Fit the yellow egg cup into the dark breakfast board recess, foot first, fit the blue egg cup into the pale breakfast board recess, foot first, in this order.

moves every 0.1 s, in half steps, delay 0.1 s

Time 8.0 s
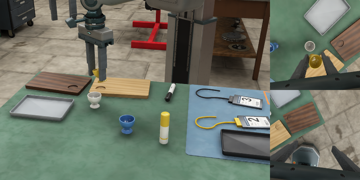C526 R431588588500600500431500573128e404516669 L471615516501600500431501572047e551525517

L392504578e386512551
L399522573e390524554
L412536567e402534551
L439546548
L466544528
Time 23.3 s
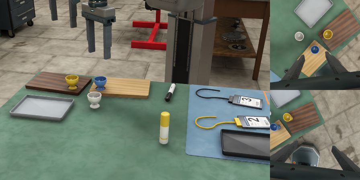C526 R431588588500600500431500573128e404516669 L471601535500600500431500573077e553518517

L502498502
hold
hold
hold
hold
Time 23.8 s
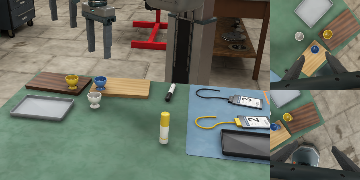C526 R431588588500600500431500573128e404516669 L471601535500600500431500573077e553518517

hold
hold
hold
hold
hold
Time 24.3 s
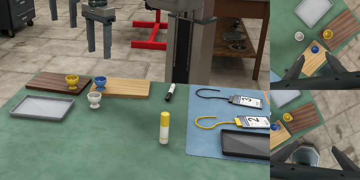C526 R431588588500600500431500573128e404516669 L471601535500600500431500573077e553518517

done
